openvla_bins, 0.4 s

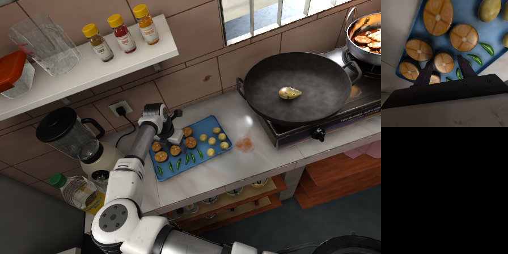R -58 87 859, 24 58 78, 91 15 -39, 60. Base. Camera 1382, -24 -58 -78

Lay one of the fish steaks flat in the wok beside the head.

128 128 128 128 128 128 100 128 128 128
